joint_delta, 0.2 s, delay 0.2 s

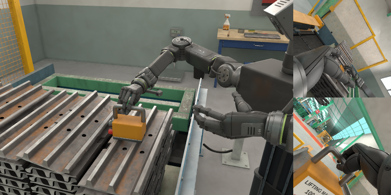R joints 11 98 -21 123 -139 -10 -141, 503 -273 1277, 64 37 -67, 45 53 72, 0, tips 13 29 103, 19 42 105, 4 39 101, -9 35 47, -18 35 43. L joints 48 37 -13 129 -96 61 -75, 429 58 1442, -18 -98 5, -96 18 23, 81, tips 13 10 103, 18 -89 104, 3 -89 105, -11 -90 102, -24 -88 86. Torso joints 891. Camera 800 400 1691, -44 -78 -44, -87 49 0

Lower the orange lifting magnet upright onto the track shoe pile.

R496501502500499501502533t500487501i501518501m501523503r500499507l500499503 L501500500498500500500500
